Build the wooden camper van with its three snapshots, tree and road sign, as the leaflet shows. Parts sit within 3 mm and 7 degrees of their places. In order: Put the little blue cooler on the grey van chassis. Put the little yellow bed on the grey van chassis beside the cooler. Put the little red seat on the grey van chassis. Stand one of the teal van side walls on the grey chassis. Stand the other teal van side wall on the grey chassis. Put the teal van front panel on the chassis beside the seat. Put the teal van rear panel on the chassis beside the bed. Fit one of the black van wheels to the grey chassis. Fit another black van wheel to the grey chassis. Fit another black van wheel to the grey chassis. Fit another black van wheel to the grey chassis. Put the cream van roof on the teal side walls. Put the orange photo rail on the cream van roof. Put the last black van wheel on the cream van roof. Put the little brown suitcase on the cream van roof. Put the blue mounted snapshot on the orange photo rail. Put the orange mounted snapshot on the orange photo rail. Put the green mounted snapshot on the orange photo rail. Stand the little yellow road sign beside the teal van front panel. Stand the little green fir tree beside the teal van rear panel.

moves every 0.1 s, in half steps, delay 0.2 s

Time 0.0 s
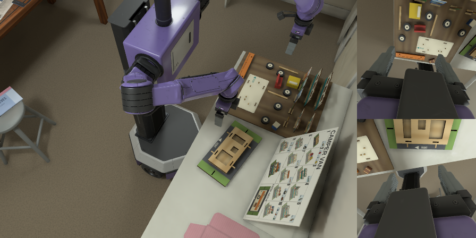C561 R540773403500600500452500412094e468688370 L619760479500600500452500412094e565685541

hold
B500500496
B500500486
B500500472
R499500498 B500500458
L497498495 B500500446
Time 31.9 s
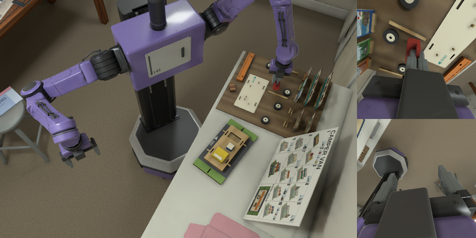C561 R407773359500600500411500455094e358752418 L608810464501600501402501517007e575679483

L407488385502448499500e416494404
L407488385500448498500e411498410
L407490385500450498500e407504418
L405490382500448500500e408508428
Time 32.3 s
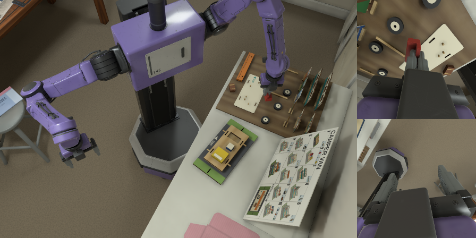C561 R407773359500600500411500455094e358752418 L593808446502600503401502489007e562678467

L405490382500448500500e414512438
L405488382500448500500
L405488382500448498500
L405488382500450498500e428524458
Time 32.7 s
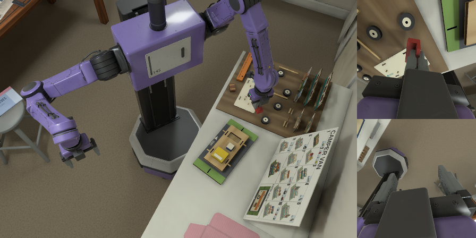C561 R407773359500600500411500455094e358752418 L579806428502600505408504462007e547679456

L405488382500450498500e449524463
L413494392500454498500e475526469
L424500405500458498500e491526469
L442512426500468498500e503528470
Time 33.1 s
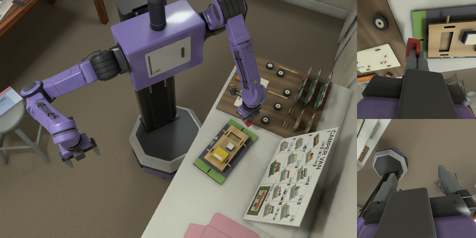C561 R407773359500600500411500455094e358752418 L566804412502600506420505441007e538682451

L461522449500478500500e515526473
L478526470498486500500e520522478
L491524486e522516487
L498516493e518510492
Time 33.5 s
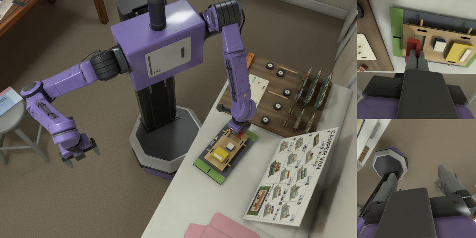C561 R407773359500600500411500455094e358752418 L555806398502600508434507426007e538688445

hold
L500502500500500500500
hold
hold
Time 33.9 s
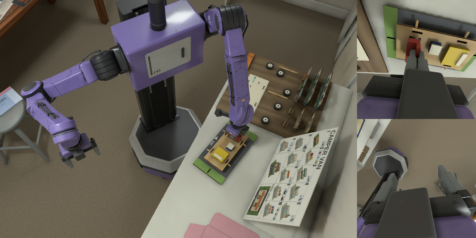C561 R407773359500600500411500455094e358752418 L554809397502600507435506424007e541689444

L500500500
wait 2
L500504500
L500508500e511506497
L500510500502500500500e517506496
L500510500e519506496
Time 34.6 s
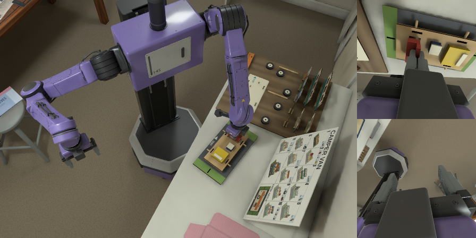C561 R407773359500600500411500455094e358752418 L554809397502600507435507424007e541689444

L500508500
L500508500
hold
hold
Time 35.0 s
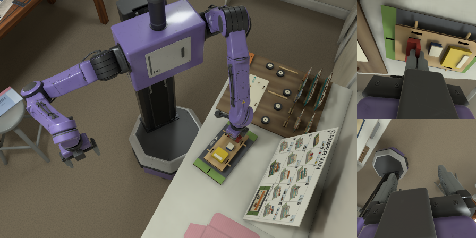C561 R407773359500600500411500455094e358752418 L554811396502600508435507424007e543690443

L500502498
hold
L500502498496500501500
L502502500493500502500
L501504502489500503500
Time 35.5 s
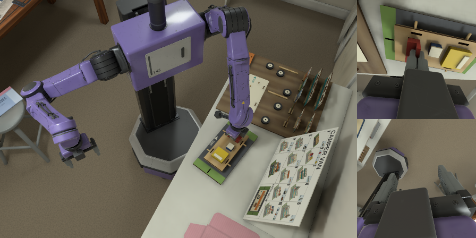C561 R407773359500600500411500455094e358752418 L554812396502600508435507424007e544691443

L501506502489500503500
L501508502491500502500
L501510502
L500508502
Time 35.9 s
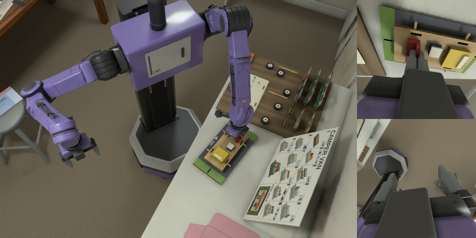C561 R407773359500600500411500455094e358752418 L554812397500600502435502424007e545690444

L500508502
hold
hold
hold
